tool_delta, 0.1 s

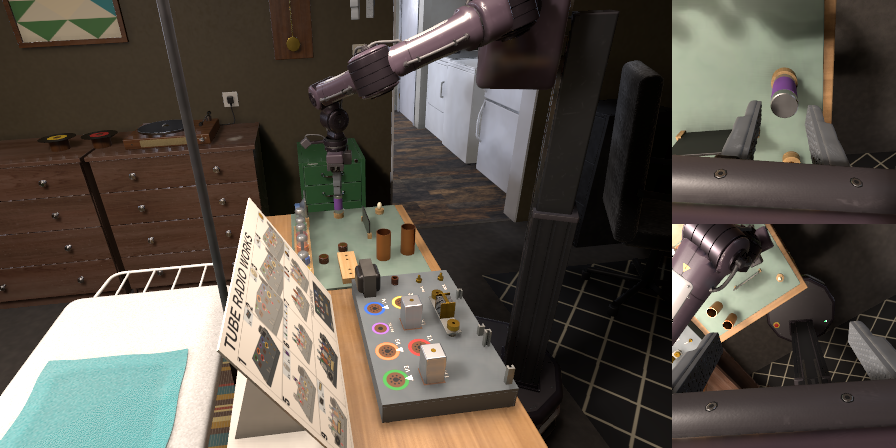R 70 21 1225, 0 100 0, 37 0 93, 110. L -17 488 1176, 1 100 0, 6 0 100, 38. Base. Camera 595, -2 46 89, 100 5 0

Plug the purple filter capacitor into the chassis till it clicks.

R500501500 L500500505 B500500500
